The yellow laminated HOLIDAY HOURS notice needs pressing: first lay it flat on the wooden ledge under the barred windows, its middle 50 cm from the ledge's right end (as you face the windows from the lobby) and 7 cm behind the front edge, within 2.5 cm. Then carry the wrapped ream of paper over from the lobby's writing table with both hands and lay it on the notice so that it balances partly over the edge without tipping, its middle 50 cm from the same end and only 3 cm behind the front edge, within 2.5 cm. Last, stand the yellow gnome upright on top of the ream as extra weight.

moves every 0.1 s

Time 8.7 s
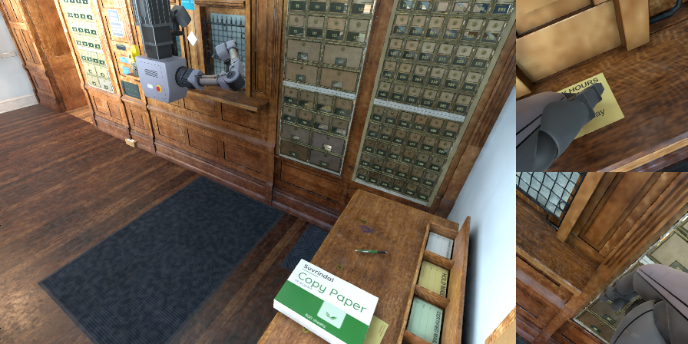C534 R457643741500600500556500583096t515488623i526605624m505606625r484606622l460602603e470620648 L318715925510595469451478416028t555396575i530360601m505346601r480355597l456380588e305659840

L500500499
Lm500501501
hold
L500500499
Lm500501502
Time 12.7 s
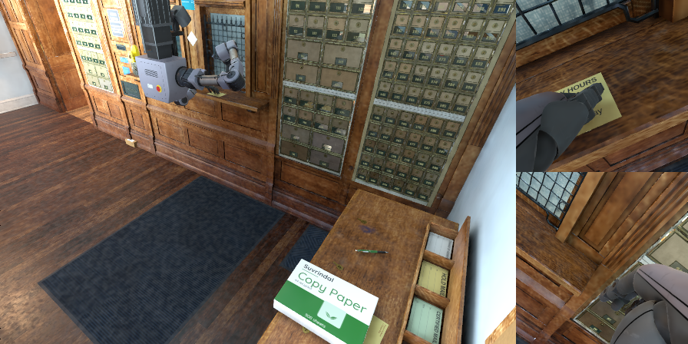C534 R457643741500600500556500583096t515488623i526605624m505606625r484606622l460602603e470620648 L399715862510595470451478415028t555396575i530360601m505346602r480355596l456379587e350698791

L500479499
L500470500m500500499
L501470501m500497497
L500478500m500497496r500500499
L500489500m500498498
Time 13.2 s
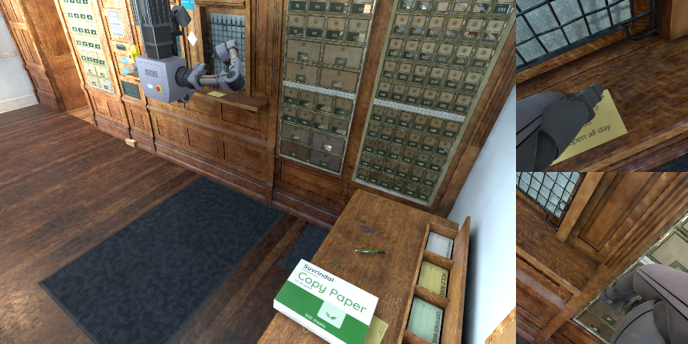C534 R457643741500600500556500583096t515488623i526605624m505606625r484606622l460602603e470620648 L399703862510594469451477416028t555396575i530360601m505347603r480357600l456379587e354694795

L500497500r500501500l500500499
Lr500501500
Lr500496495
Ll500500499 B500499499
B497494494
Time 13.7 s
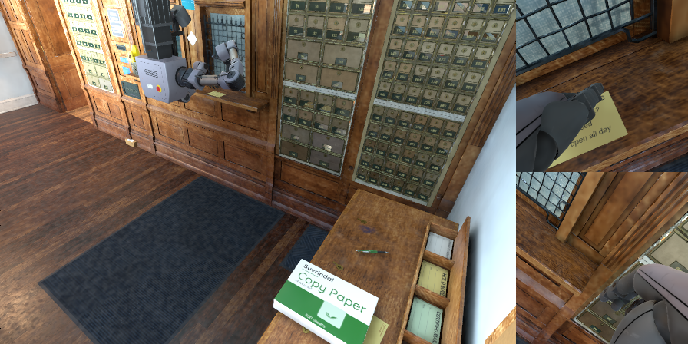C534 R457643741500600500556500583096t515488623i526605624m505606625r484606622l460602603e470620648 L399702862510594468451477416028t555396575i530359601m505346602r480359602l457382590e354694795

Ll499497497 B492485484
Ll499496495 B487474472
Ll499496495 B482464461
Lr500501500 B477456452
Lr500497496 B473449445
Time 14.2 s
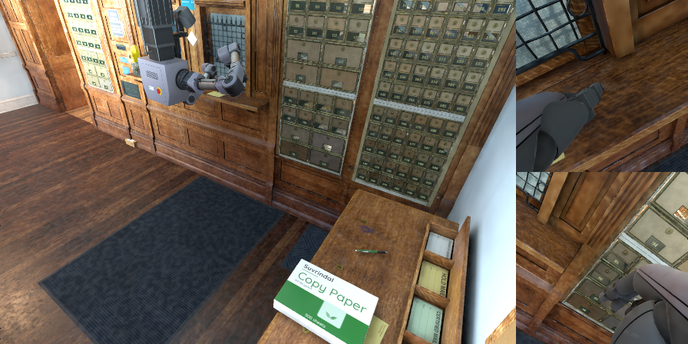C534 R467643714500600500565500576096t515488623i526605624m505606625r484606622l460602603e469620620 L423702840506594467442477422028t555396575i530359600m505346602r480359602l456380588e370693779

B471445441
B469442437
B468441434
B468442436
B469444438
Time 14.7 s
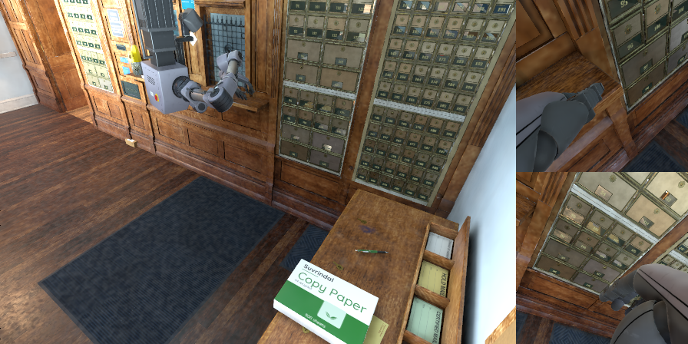C534 R477642655500600500581500559096t515488623i526605624m505606625r484606622l460602603e457620564 L462702789498594467426477437028t555396575i530359600m505346602r480358601l456380588e398693741

B472448443
Lr500501500 B476454450
Lr500497496 B481463460
B485471468
B491482479
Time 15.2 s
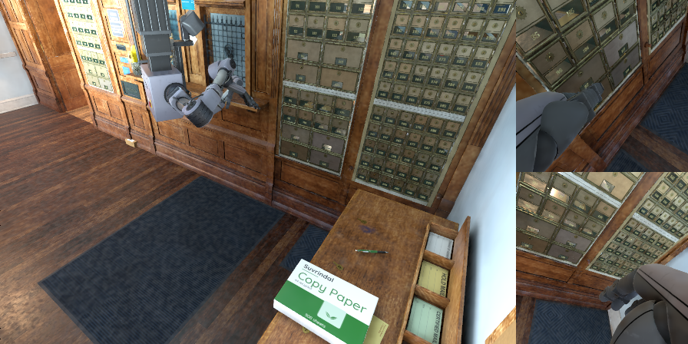C534 R475642611500600500590500544096t515488623i526605624m505606625r484606622l460602603e440620524 L484702744493594468416477451028t555396575i530359600m505346602r480359602l456380588e412693709

B496491490
B500494494
B502486488
B502474476
B502462465
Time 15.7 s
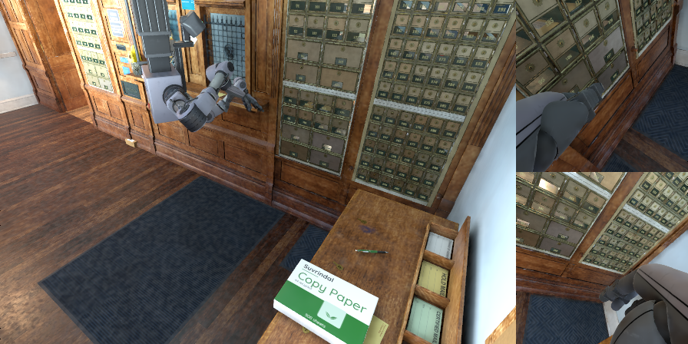C534 R475643601500600500591500541096t515488623i526605624m505606625r484606622l460602603e437620513 L489702735491594468414477454029t555396575i530359600m505346602r480358601l456380588e418694699

B502452456
B502444448
B502438443
B502434438
B502433437
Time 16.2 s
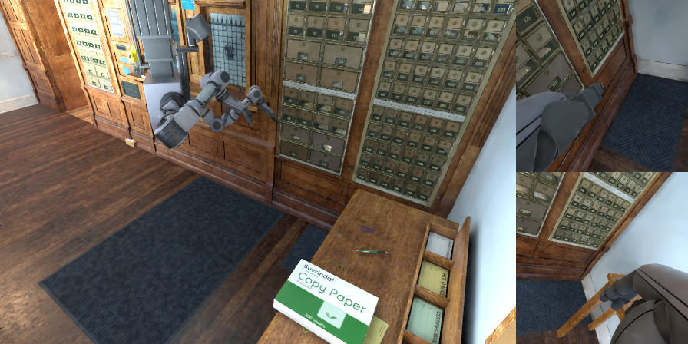C534 R478643551500600500598500521096t515488623i526605624m505606625r484606622l460602603e423620475 L519702679485594470407477473029t555396575i530359600m505346602r480358601l456380588e440693661

Ll500501500 B502433438
B502436441
B502440444
Ll499496495 B502447449
B502453456
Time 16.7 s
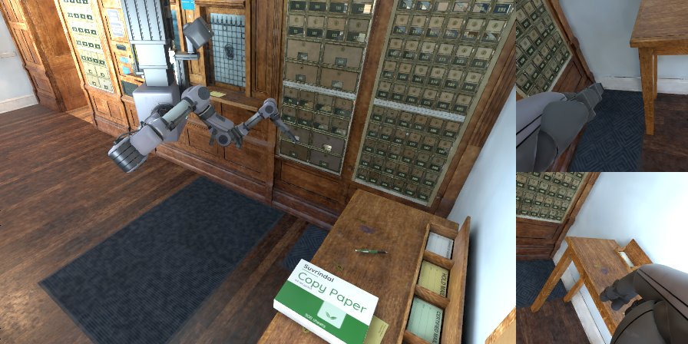C534 R469642500500600500600500500096t515488623i526605624m505606625r484606622l460602603e399620437 L536702616479594474403477493029t555396575i530359600m505346602r480358601l457382590e456693616

B502463465
Lr500501500 B501474475
Lr500497496 B501486487
B501493494
B505492492
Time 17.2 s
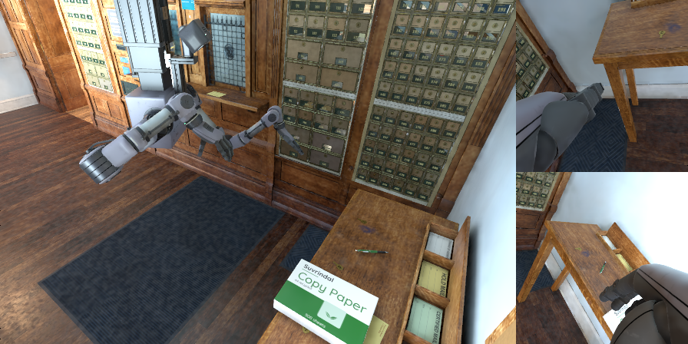C534 R463642481500600500600500492096t515488623i526605624m505606625r484606622l460602603e388620424 L539702591477594476403477501029t555396575i530359600m505346602r480359602l456380588e459694597

B512484481
B519473470
B524464460
B527456453
B531450446
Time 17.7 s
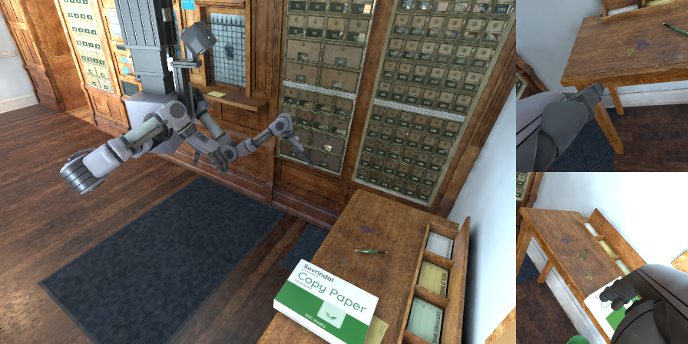C534 R461643461500600500598500482096t515488623i526605624m505606625r484606622l460602603e380620410 L548702564475594478403477511029t555396575i530359600m505346602r480358601l456380588e471694573

B533446442
B535443439
B536441437
B535443438
B532447442
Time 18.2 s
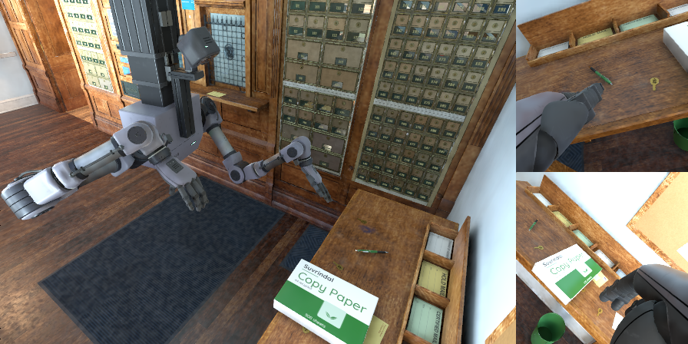C534 R449642412500600500591500459096t515488623i526605624m505606625r484606622l460602603e359620383 L558702490470594485409477534029t555396575i530359600m505346602r480358601l456380588e484693523

Li500498497 B529452448
B526459455
B522466462
B517475472
B510484482
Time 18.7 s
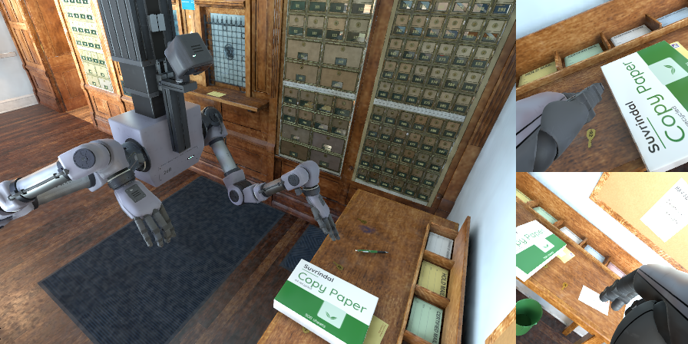C534 R435642384500600500584500446096t515488623i526605624m505606625r484606622l460602603e342620369 L554702445469594490415477547028t555396575i530359601m505346602r480358601l456380588e487693487

hold
L500500502
hold
hold
Lr500501500
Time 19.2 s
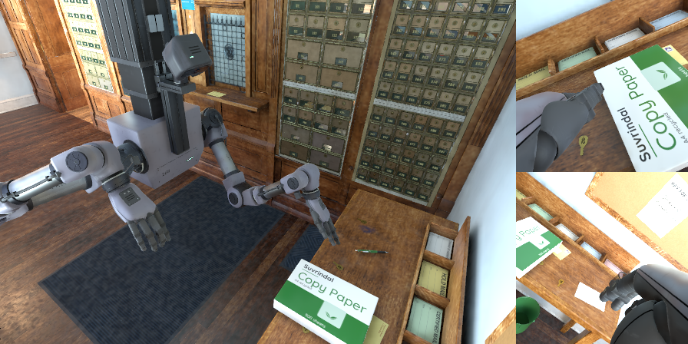C534 R433643381500600500583500444096t515488623i526605624m505606625r484606622l460602603e340620368 L553702440468594490416477549028t555396575i530359601m505346602r480358601l456380588e486694484

Lr500497496
Ll500501500
hold
Ll500501500
Ll499496495
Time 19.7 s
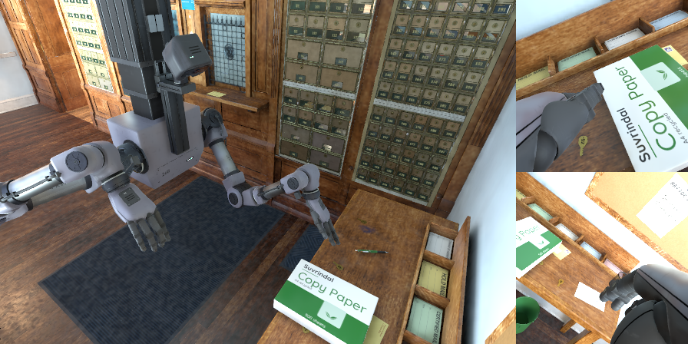C534 R433643381500600500583500444096t515488623i526605624m505606625r484606622l460602603e340620368 L553702439468594490416477549028t555396575i530359601m505346602r480358602l457383591e486694484

hold
Rt507504501i500503499m500501500
Rt537527501i501509496m500509499r500504499
Rt557557487i503525486m500522495r499514495l499505497
Rt548581466i504532477m500538483r497528485l498510493
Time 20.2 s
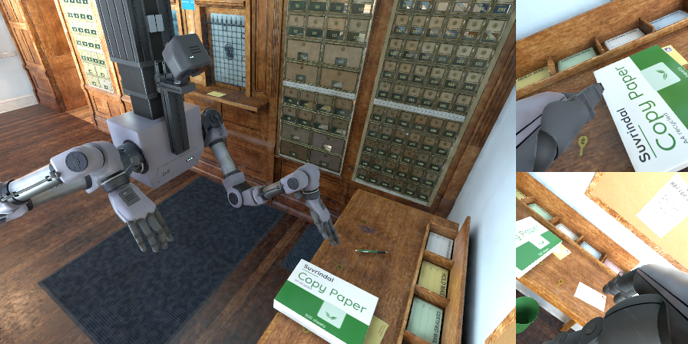C534 R433643381500600500583500444080t567528618i528622616m505624622r483617618l460605601e340620368 L553702439468594490416477549028t555396575i530359601m505346602r480358601l456380589e486694484

Rt508585454i503528476m500534480r497530480l496516486
Rt484558466i502514486m500520484l496516484
Rm500508492r499510491
Rt487509496i500503496r500504495l499505494
Rt492505498
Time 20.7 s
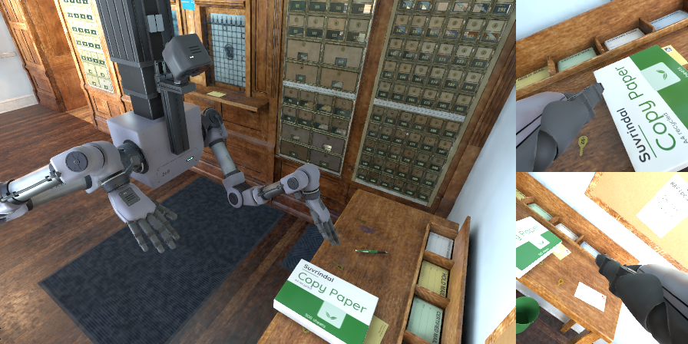C534 R433643381500600500583500444030t558602576i530640601m505653602r480644598l456620588e340620368 L553702439468594490416477549028t555396575i530359601m505346602r480358601l456380589e486694484

R502499498501500499500t496503498r500501499
R509496492503502495500
R520491483506506489500
R531487472510509484500t501500500
R536487465513511482500e522533487
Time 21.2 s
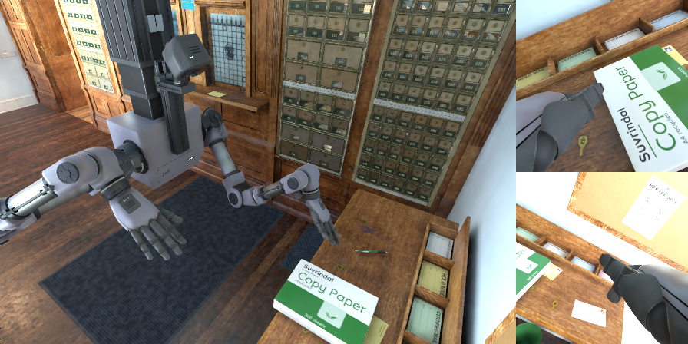C534 R443638372518598511576493436028t557604574i530640601m505653602r480645598l456620589e345628364 L553702439468594490416477549028t555396575i530359600m505346602r480358601l456380588e486694484

R536490464514512482500e528540486
R531494468513510485500t499500500e527536490 Lr500501500
R522498477509507490500t498501500e520525494 Lr500497496
R512499488505504495500e510512497
R504500496501502498500t499500500e503503499
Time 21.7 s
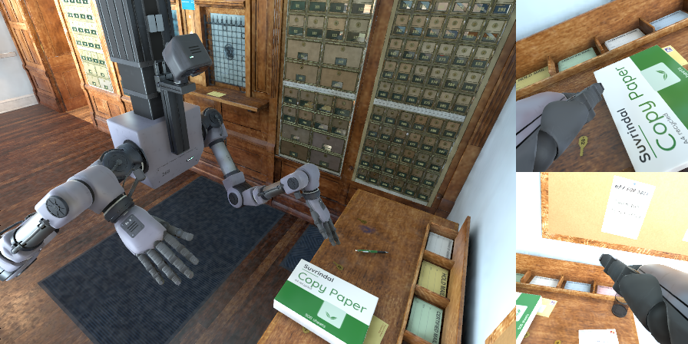C534 R456636360538589524566492425028t556604574i530640601m505653602r480645598l456620589e356643359 L553702439468594490416477549028t555396575i530359600m505346602r480359602l456380588e486693484

Re499500500
hold
hold
R508506501503502500500 L503500499498497502500
R518514501507504500500t499501500 L505501497497494505500
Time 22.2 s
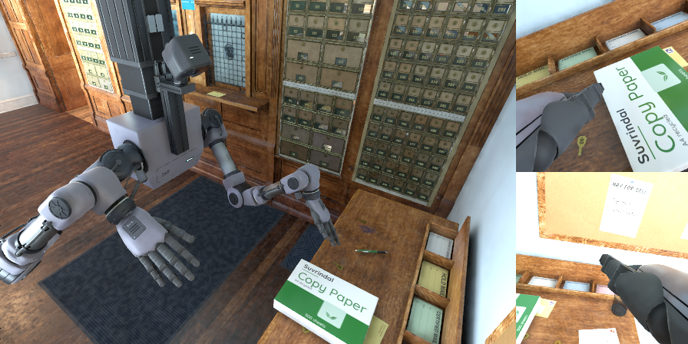C534 R458638361539589525564494423028t556603574i530640601m505653602r480645598l456620589e359646359 L554702439467593488415476547028t555396575i530359600m505346602r480358601l456380588e487694484

R529522503511506500500 L509500496495490508500
R534527503514507501500 L510500495494488510500
R537530504515508501500 L511502495493487511500
R538531503515508500500t501499500 L512501495493487511500
R537530503514508500500 L511501495493487511500
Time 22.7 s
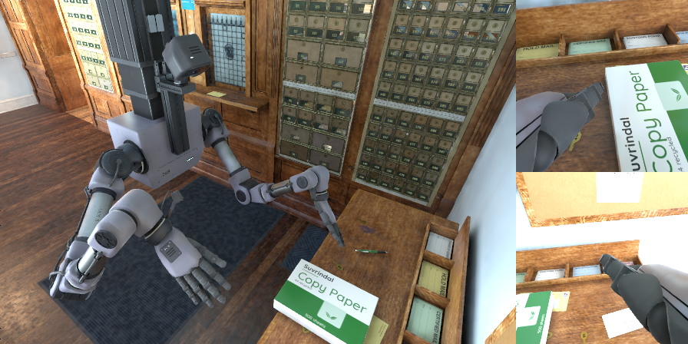C534 R476652363543580542553515417028t556604574i530640601m505653602r480645598l456620588e386668361 L559702435455584469412464531029t555396575i530359600m505346602r480358601l456380588e494692488

R536530503514508500500t500499500 L510501494493486511500
R537530504515508500500t500501500 L510502494493486511500
R536530503515508501500 L510502495494487510500
R537530503514508501500 L510502495494487510500
R536529503514508500500 L510501495493487510500l500501500
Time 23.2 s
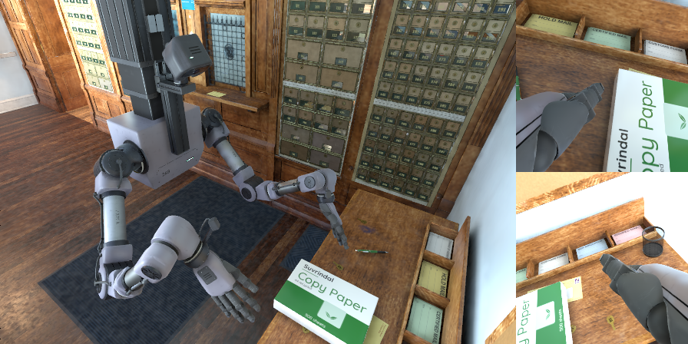C534 R494666365548569554542536417028t556604574i530640601m505653602r480645598l456620588e405683372 L563702432450571450415450516029t555396575i530359600m505346602r480358601l456380588e499690492

R536530504514509500500 L510501494493487511500
R536531504514509500500 L510502494493487511500
R537530503514509500500 L510502494493486510500l499496495
R536530503514508500500 L508502495493487510500
R537531504515508500500 L508502494493487511500r500501500
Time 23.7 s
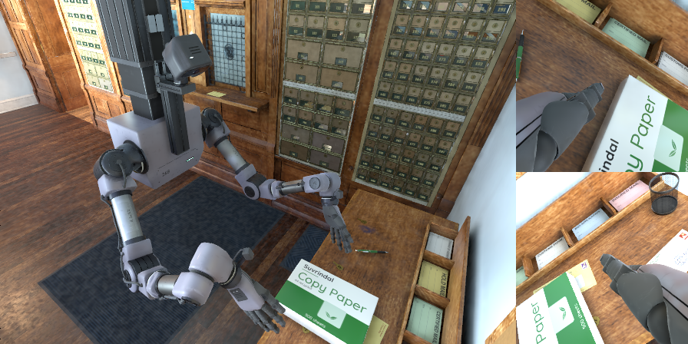C534 R516683368558551564529560426027t556604574i530640601m505653602r480645598l456620588e418689383 L569703428452551428425434503029t555396575i530359600m505346602r480358601l456381589e502690495

R536530504515509500500 L510501495494487511500r500497496
R536530504515509500500 L509501494494486511500
R536530504514509500500 L509501494493487510500
R534528503513508500500 L508503494494488510500
R530524503512507500500 L507502496495489509500
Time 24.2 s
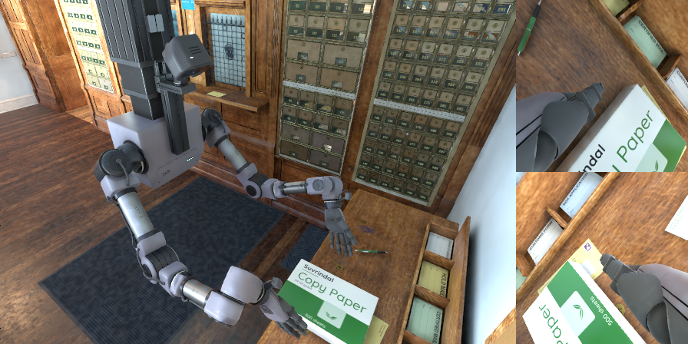C534 R535698370567534566519578441027t556604574i530640601m505653602r480645598l456620588e430689390 L574703424463534414439421495029t555396575i530359600m505346602r480358601l456380589e503690497

R523519502509506500500 L505500496496491507500
R516513501506505500500 L504501497497494504500
R508507500503503500500 L502501498498497502500
hold
R500499499
hold
R501501500 L500501499
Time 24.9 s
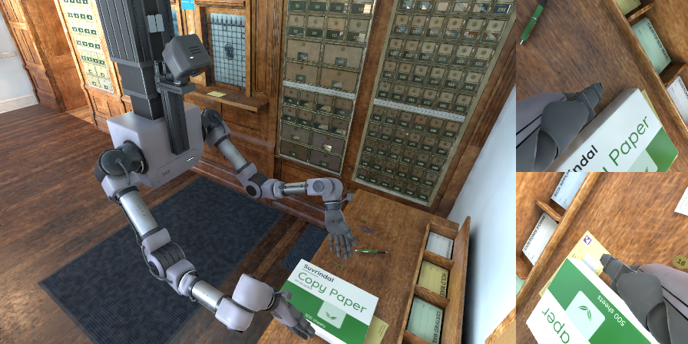C534 R541703371570529565516583446027t556604574i530640601m505653602r480645598l456620588e434687392 L576703423468528410444417494029t555396575i530359600m505346602r480358601l456380588e503690498

R505507501 L500507495
R510515503 L500514489
R515522505 L500522483
R518528508 L499527479500499500500
R517527510500500500500 L496527479
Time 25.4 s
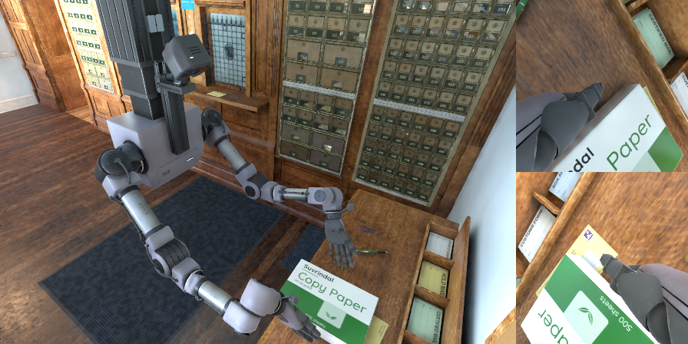C534 R547712373570528565516583447027t556604574i530640601m505653602r480645598l456620588e438686394 L576711416468528410444417494029t555396575i530359600m505346602r480358601l456380588e502689494

R514522511 L494523482
R510517511 L494518486
R508513510 L494513489
R508507512 L492506487
R510502515 L490502484r500501500
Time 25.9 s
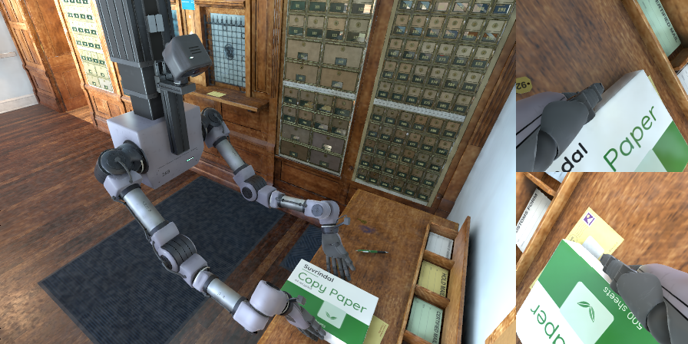C534 R553720379570528565516583447027t556604574i530640601m505653602r480645598l456620588e442684398 L572720408468528410444417494029t555396575i530359600m505346602r480358601l456380588e499688489

R511500516 L490500484r500497496
R511500517i500503496 L489500484
R512499519i500502497r500499500l500501498 L487500481r500498497
R514499522r500498502l500500499 L486500479i500499498m500499499l500500499
R514499523m500497504l501497503 L485500479i500500499r500504504
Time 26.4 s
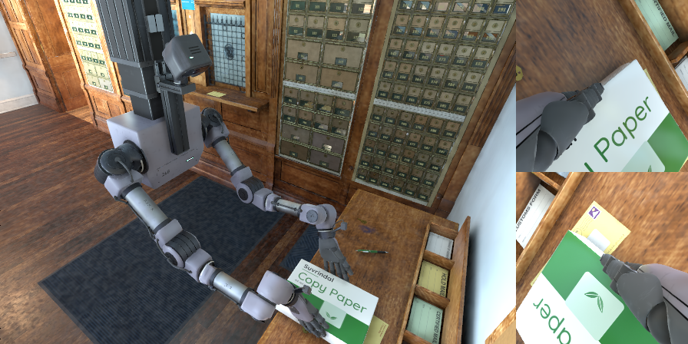C534 R556720383570534562512581442032t556604574i531646594m505657597r479648592l455625582e445684401 L569720403470534411442419489032t555396575i530355595m505343598r480352594l455376582e496687484

R513499523i500496503r500497503l501496504 L485500479i500503503m500502502r501504504l501504504
R512498522i499496504r500496505l501496504 L486499480493502505500r501505505l501504504
Ri499495504m500493508l501495505 L486499481i500504504m500503503r501505505l501505505
R511498521m500492509r501495507 Li499504504m500505506r501506505l501505505
Rr501493509l502493507 Li499505504l501506505
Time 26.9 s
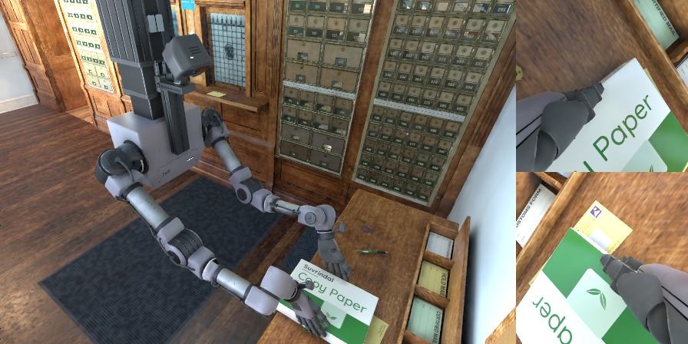C534 R558721385570537561510579440035t556604574i531648589m505660594r479651588l454628577e446684403 L568720402471537412441421486033t555396575i531354594m505343597r479351593l455375581e495686483

Ri499494506m500492510r501491511l502491510 Lr501505504
R509497519i499492508m500490512r501490512l502490512 L487499482i499505504m500507507r501505505l501506506
R510497521i499493509m500489513r501489513l503488513 L487499482i499504504m500510512r501508508l502508509
R511496522i499492510m500488514r501489514l502490512 L487497482i499506506m500512514r501508509
R512494523i499492511m500488514r501488515l502490513 L486495482i499508509m500513515r501510512l503512513
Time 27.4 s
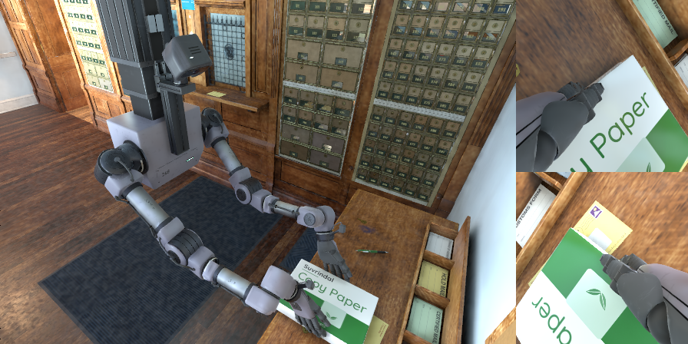C534 R558721385570538561510579439034t556604574i531647590m505659594r479650589l455627577e446683403 L568720401471537412440421486036t555396575i531351588m505340593r479349587l454372576e495686482

R512490523i499491511m500487515r502487516l503489514 L486491481m500514517l503511513
R512485523m500486516l503487516 L487486480i499508511m500515518r501510514l503513516
R513477522i499490512m500485517r502484518 L488478479i499509512m500516519r501511514l503511514
R515468521i499490513m500484517r502483519 L488471477i499510513m500517519r502513516l503514517
R516460520i499489513m500483518r502482520l503486516 L488464476m500517519r502513516
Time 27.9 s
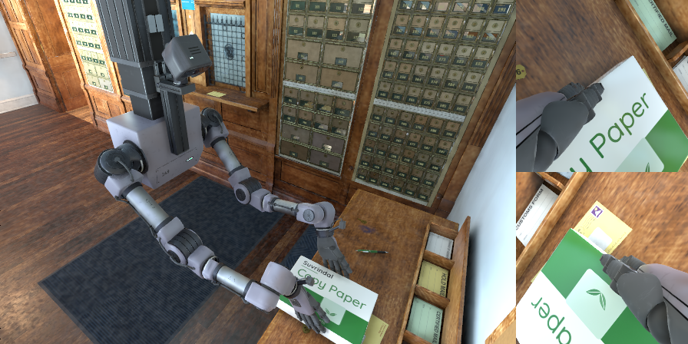C534 R557716386570538561509579440034t556604574i531647591m505658595r479650591l455627579e446684403 L567716402472538412441421485035t555396575i531352589m505340593r479349588l454372576e495686482

R514456520m500483518r502481520l503485516 L487459477i499511514m500518520r502514517l503515518
R513453521i499489513m500482519r502479521l504485517 L486457477m500520521r502514517
R511453520i499489513m500481519r502479521l504484517 L484457476i498511514m500521521r502514517l504515518
R508454520i498488514m500480520r502478521l504483517 L481458476i498511513m500521521r502515517l504516518
R505455520i498486514m500479520 L478459476i498513514m500522522r502515517
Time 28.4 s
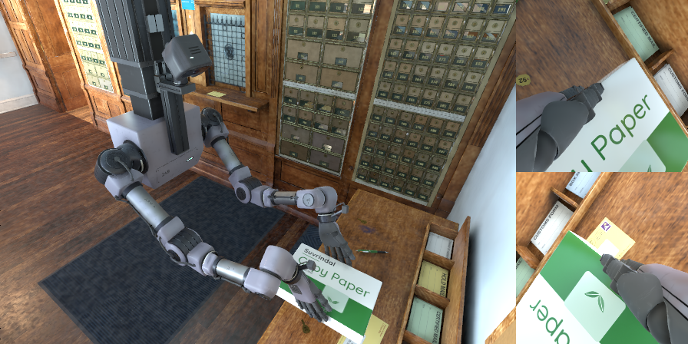C534 R555699385570539560508579439031t556604574i531645595m505656599r480648594l455625582e447682402 L566698402473539412441421483033t555396575i531353592m505343597r479351591l455374579e495683479

R504460520i498486514m500479520r502478520 L477464476i498514515m500520520r502517518l504517517
R504465520i498486513l504483516 L477468476i498515515m500521520r502518519l504517517
R507473521i498487512m500480518r502478519 L479476476i498515515m500523521r502519519l504518517
R509478521m500481517r502479518l504483515 L481482476i498515515m500523521r502519519
R511483522r502479518l504483515 L483487476m500523520r502520519l504518516
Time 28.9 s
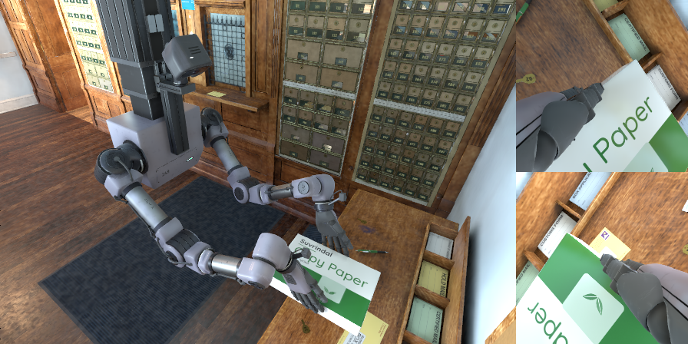C534 R551688383570540560508579439029t556604574i530643597m505653602r480645597l456623584e446681400 L562687403473540412441421483031t555396575i530356596m505345600r480353595l455376583e494681476

Rm500481516 Li498514514r502520518l504518516
Rm500481516 Li498514513
Rr502479517 Lm500522519l504517516
Rl504483515 Ll504518516
Lr502519516 B499502502
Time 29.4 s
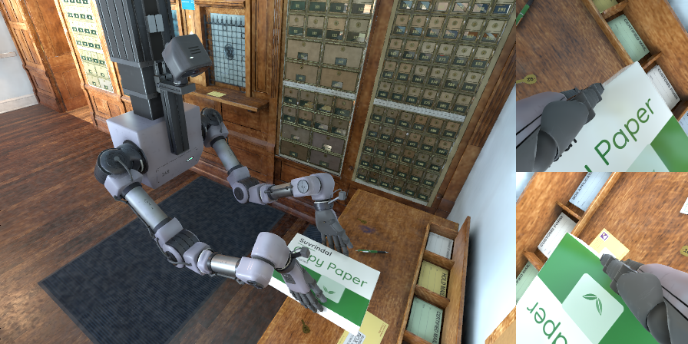C534 R550687383569540560508579439029t556604574i530643597m505653602r480645597l456622585e446681399 L562686403473540412440422482029t555396575i530358598m505347603r480355598l456378585e494681476

Lr502519516l504517515 B497506504
Li498512510m500521517l504517514 B494510508
R516490525i499489511 Li499511510 B492515511
Lm500520517l504516514 B490519514
Rr502479518 Lr502518515 B488523517
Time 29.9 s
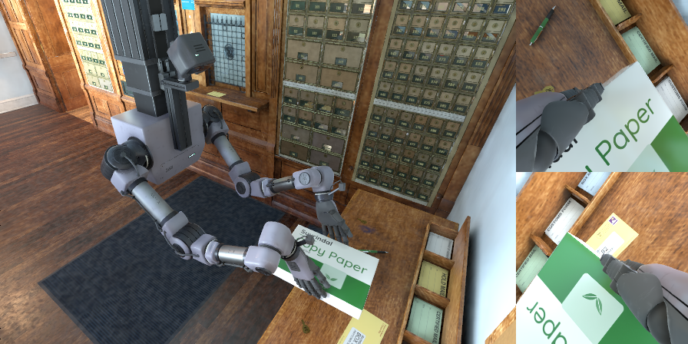C534 R554687394567540562510579439029t556604574i530643597m505653602r480645597l456622585e449681407 L566686414476540412441422481028t555396575i530358599m505348603r480356598l456379586e495681485

Rl504482515 B486527521
Li499510510m500520516r502518516l504516514 B483531524
Li499510509 B481535526
Lm500519516r502518516l504516514 B478539529
Rm500482516 Li499510509 B477542532
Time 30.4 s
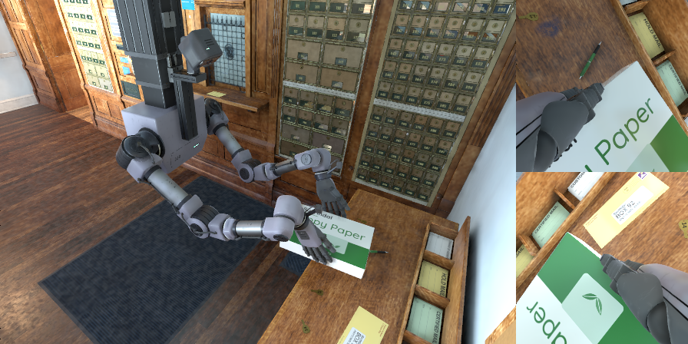C534 R564687431561540569516579440029t556604574i530643597m505653602r480645597l456622585e458681430 L574686452484540410443422475029t555396575i530358598m505347602r480355597l456378585e496681512

Ll504516513 B475545535
Ri499489510 Lm500519517 B473548537
B471552539
B470554541
Ll504517514 B468557544
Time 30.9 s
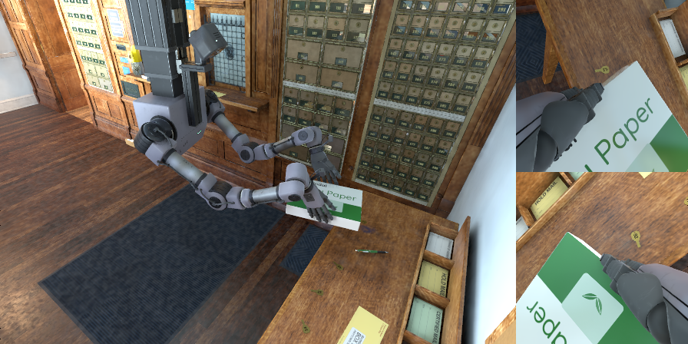C534 R573687485550540577524579443029t556604574i530643597m505653602r480645597l456622585e468681467 L579686507498540408447422467029t555396575i530358597m505347602r480355597l456378585e494681554

B467558545
Li499509510l504517515 B466560546
Lr502519517 B464562547
Ri499490510m500482515 Li499509509 B463563549
Li499508509 B463564549
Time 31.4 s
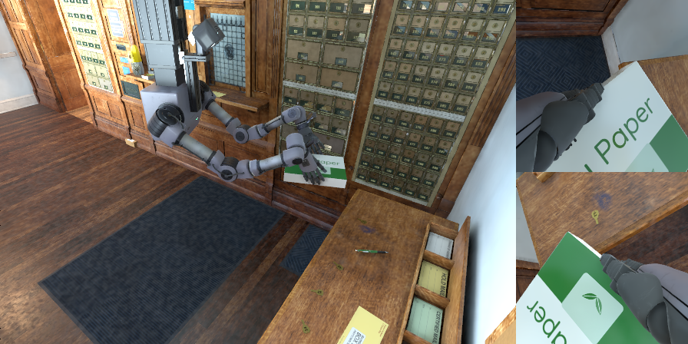C534 R573687544537540584533579448029t556604574i530643597m505653602r480645597l456622585e472681515 L576686567512540409453422459030t555396575i530357598m505346602r480355597l456377585e483681605

Lm500520517 B463565550
Lr502520517 B462567551
Rm500482516 Li499510510 B462566552
Li499509508l504518515 B462566551
Rl504483514 Lr502520517l504518515 B461567552
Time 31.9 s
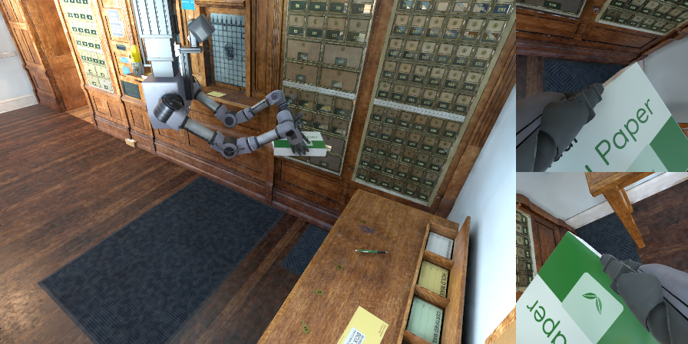C534 R559687621519540590542579456029t556604574i530643597m505653602r480645597l456622585e467681566 L558686644531540414462422450028t555396575i530358599m505348603r480356598l456378585e461681657

Rm500482516 Li499508507 B462566550
Li499507506m500518515 B461567551
Li499507506 B463564549
Li499506505 B463564550
Li499505503m500517515 B464562549
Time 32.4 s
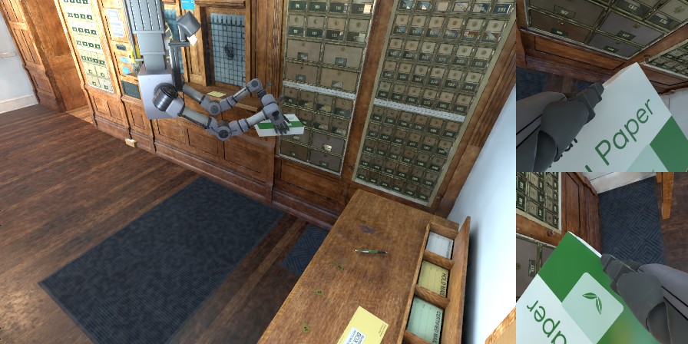C534 R534687686502540592550579464029t556604574i530643597m505653602r480645597l456622585e453681616 L528686708546540421472422444028t555396575i530358599m505348603r480356598l456378586e431681703

Li499504502r502519516 B466560547
Li499503502m500517515 B467559545
Li499505503l504517515 B468557543
Rm500483516 Li499505503 B470553541
Li499504503 B471552540
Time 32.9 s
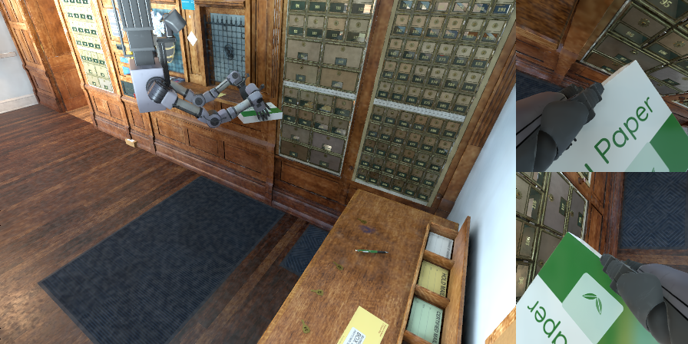C534 R502687738487540591555579473029t556604574i530643597m505653602r480645597l456622585e433681657 L492686759558540429481422441029t555396575i530358595m505346601r480355596l456377584e397681739

B473548537
Li499504505r502521518 B475545534
B477541531
Lm500519517r503521519 B478539530
Li499504506 B480536528
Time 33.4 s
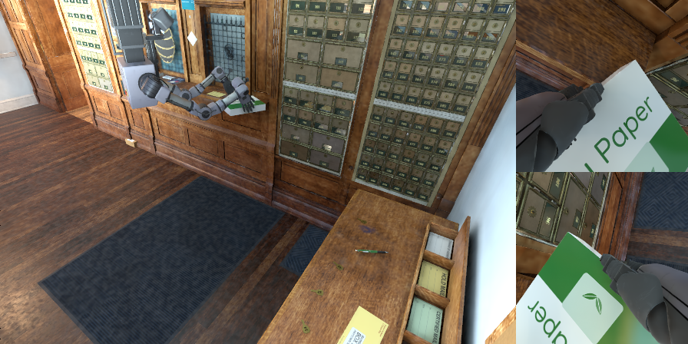C534 R475687770477540589558579480029t556604574i530643597m505653602r480645597l456622585e414681685 L464686790565540435488422439030t555396575i530357595m505346601r480354596l455377584e367681762

Lr503522519l504519516 B483532525
Li499505506 B486527520
Rm500483515 Li499505506m500520518 B487524518
Lr503523519l505519516 B489520515
Li499505506l505520516 B492516512
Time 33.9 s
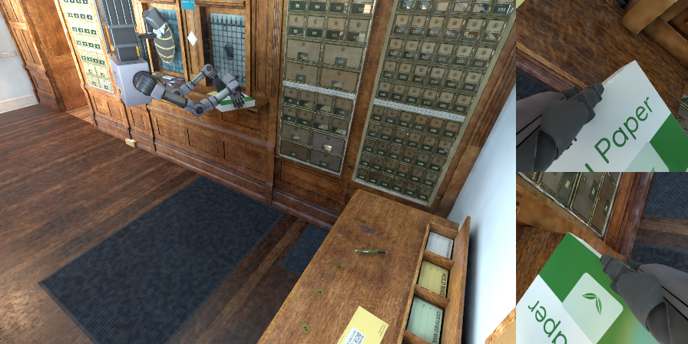C534 R454687792470540587559579484029t556604574i530643597m505653602r480645597l456622585e401681701 L440686811570540441493422438030t555396575i530357597m505346602r480355597l456377585e348681775

Rr502478518 Li499505506r503523519 B495511508
B497506504
hold
Lr503523519
hold
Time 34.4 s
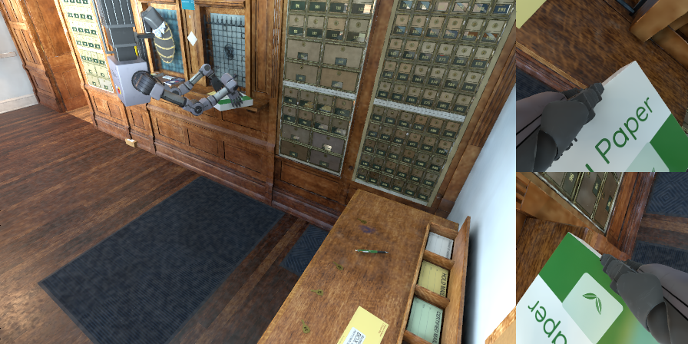C534 R451687795469540586560579485029t556604574i530643597m505653602r480645597l456622585e398681704 L437686813571540442494422438030t555396575i530357597m505347602r480355597l456378585e344681777

hold
hold
Rl504484515 B501501501
B504504510
B510509526
